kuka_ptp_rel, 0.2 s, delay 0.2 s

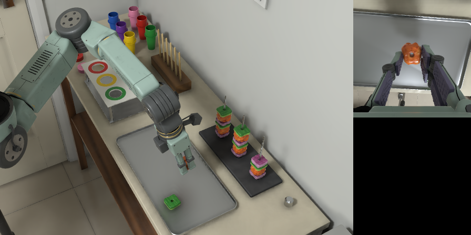R joints -49 108 84 121 85 85 -89, 671 -88 88, 23 6 -97, 25 -97 0, 33. Torso joints 606. Base. Camera 421 -857 1049, 21 68 -70, 95 -30 -1

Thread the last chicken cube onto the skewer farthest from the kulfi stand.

PTP_REL {A1 4.58, A2 1.25, A3 0.11, A4 -8.61, A5 -0.90, A6 1.75, A7 4.93}
GRIP(30.9)
